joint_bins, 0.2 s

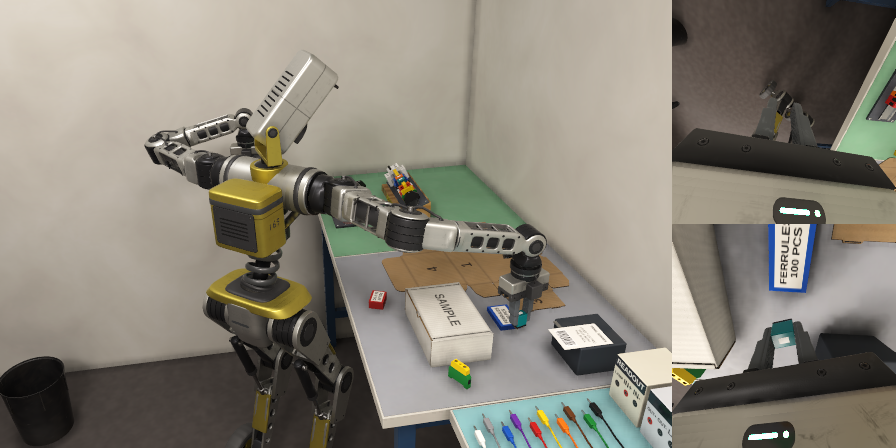R joints 77 126 -93 82 -80 77 78, 82 -691 68, 1 -1 -100, 84 -55 1, 27. L joints 89 79 -71 130 102 -104 -95, 309 303 174, 0 0 -100, 55 -84 0, 21. Torso joints 398. Base. Camera -1124 -938 896, 76 48 -44, 52 -86 -4

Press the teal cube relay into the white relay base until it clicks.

122 132 163 127 127 158 128 0 127 128 127 128 127 129 128 48 129 128 128 128
